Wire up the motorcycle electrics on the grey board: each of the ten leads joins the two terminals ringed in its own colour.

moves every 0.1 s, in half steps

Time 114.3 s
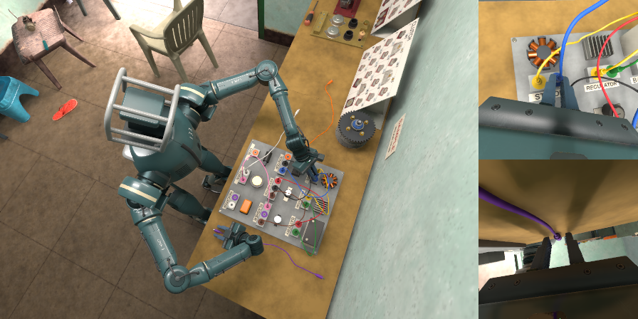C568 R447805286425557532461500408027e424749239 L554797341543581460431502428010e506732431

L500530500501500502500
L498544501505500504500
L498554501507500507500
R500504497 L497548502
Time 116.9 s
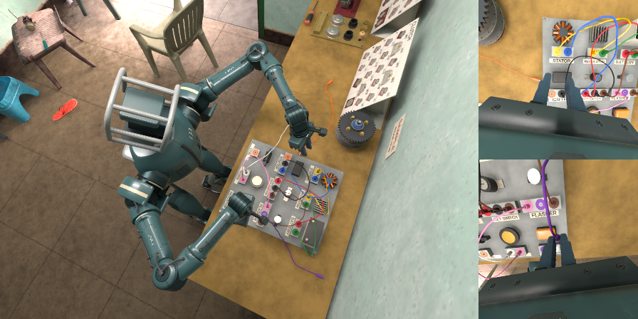C568 R482773297504600503471504404010e427723244 L544765358528594478442498418027e498716441

R561528528487498465500 L481490599510490518500
R553546519489498464500 L482502600511490516500
R541560513489498464500 L484506599510490515500e472512554
R528564505489498464500 L484514599510490515500e471514552
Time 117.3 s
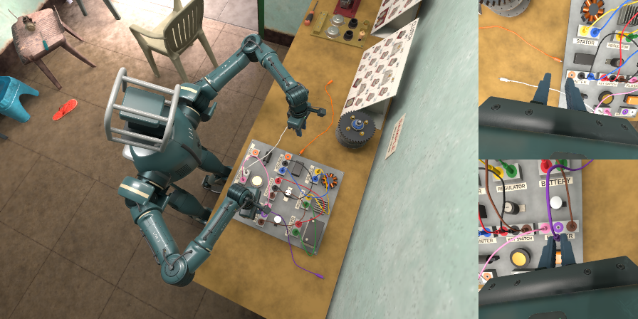C568 R495781302534594493474502404010e432726247 L539763382516598488450498413027e492718453

R517560500487496465500 L482518596511490516500
R510544498491496470500 L475516586511490516500
R506528498493498476500 L471510574510490515500
R503514498 L475504554509492513500
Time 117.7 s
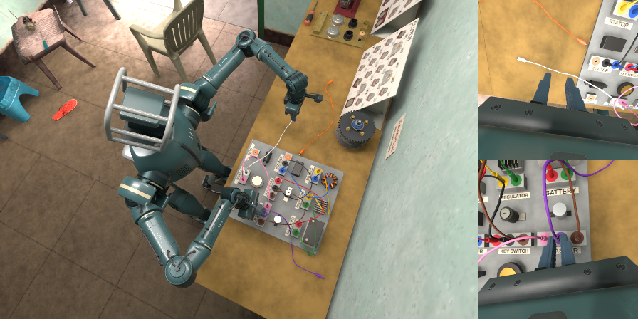C568 R498791302554583487476501403010e432731245 L534766401505600496457499410027e486723463

R502506499499500496500 L482502537508494511500
L491500519
R499500498 L496500505
hold
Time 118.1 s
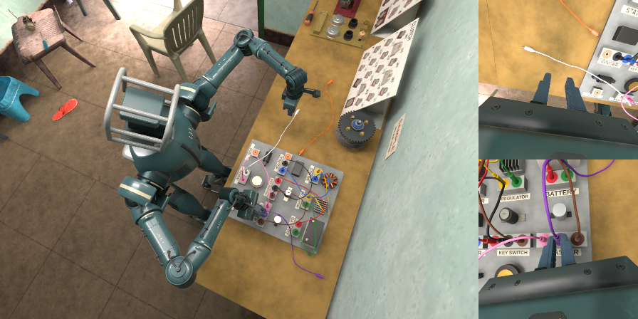C568 R498792302556582487476501403010e432732245 L531766406500600500459500409027e485724465

hold
R500508500499500498500
R498516501498500497500e503504500
R498518501e503504500
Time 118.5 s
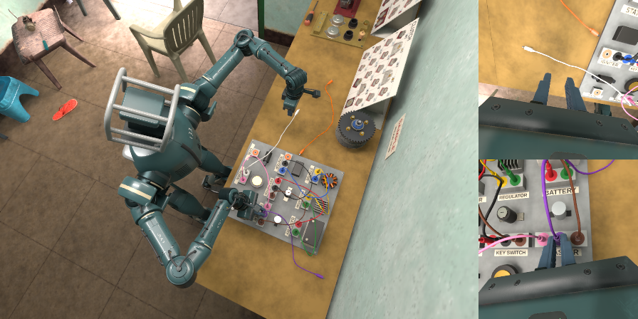C568 R498794302556581487476501403010e432733245 L531766406500600500459500409027e485724465

R500516500e503506500 L502500499501498502500
R499518498e502510499 L504498492500492507500
R499524498501500502500e503512500 L507498485496486512500
R499534498502500506500 L513496474495480518500
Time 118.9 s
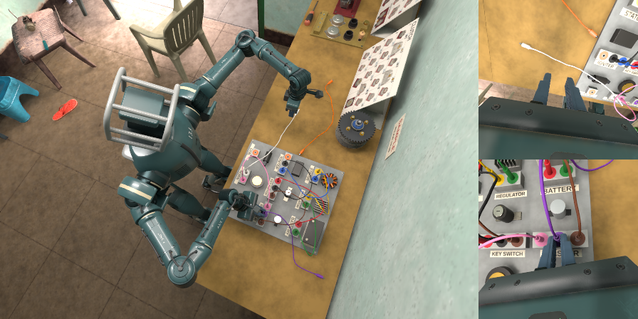C568 R498797302558581486476501403010e433734245 L532766405495600499464497407027e487723462

R498540501501500509500 L519494465496474522500
R497534502 L523496457494472523500
L527500452494474523500
R497534502504498509500 L527506452494474523500
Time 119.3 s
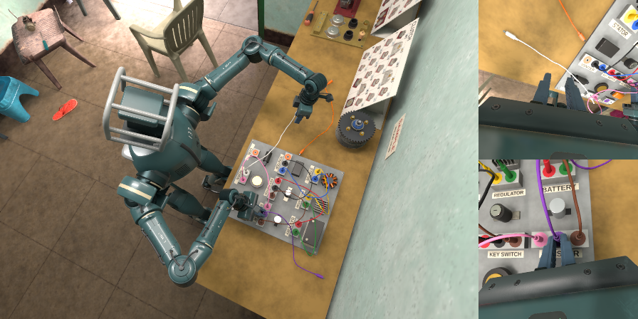C568 R498798302557581485476500403010e433735246 L536765396479598493485489402027e494720452

L527510452494474523500e530496442
L527516454494472523500
L525522456494472523500
L521532461496474525500
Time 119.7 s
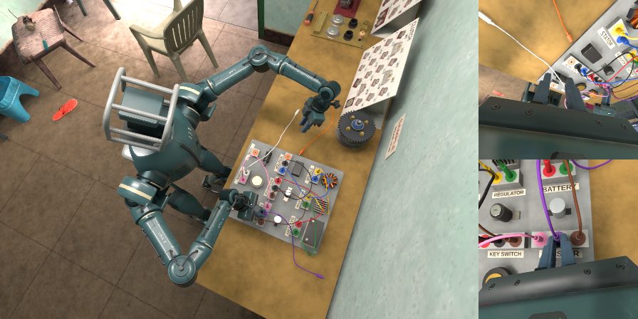C568 R498798302557581486476500403010e433735245 L541768386465592483508485401027e500721440

L516540464494474523500
L514544471494472523500
L513546476494472523500
L508550480494474523500
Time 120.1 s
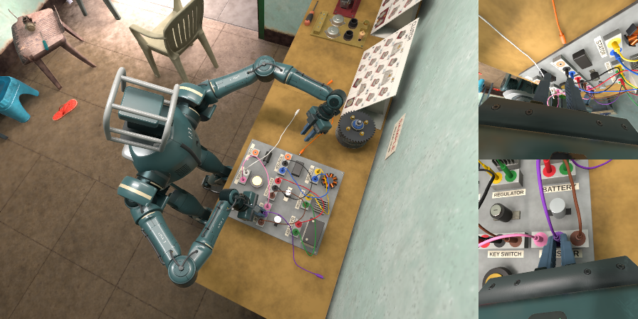C568 R498798302557581486476500403010e433735245 L544778379453583470533485407027e504728434

L506552484494474523500
L505552487494472523500
L505552489494472523500
L503552490494472523500
